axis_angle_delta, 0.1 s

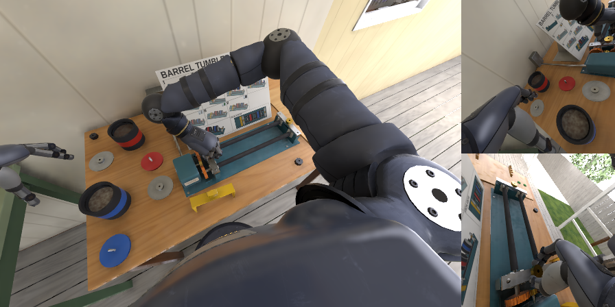R 402 -84 924, 0 0 -100, -62 -78 0, 20, tips 14 27 124, 24 60 125, 7 64 126, -10 43 56, -22 42 51. L 430 301 1040, 0 0 -100, -87 50 0, 96, tips 15 12 123, 21 -106 124, 4 -106 125, -13 -107 122, -28 -104 102. Base. Camera 112 -29 1387, 47 -22 -85, -43 -90 0

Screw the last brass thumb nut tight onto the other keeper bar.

right position: 0.0 0.0 -0.3; gripper: 0.5; thumb: 0.1 1.4 -0.3; index: -0.1 -0.3 0.0; middle: -0.1 -1.0 -0.4; ring: 0.0 0.0 0.0; little: 0.1 -0.1 0.0
left position: 0.0 0.0 0.0
base: 0.0 0.0 0.0
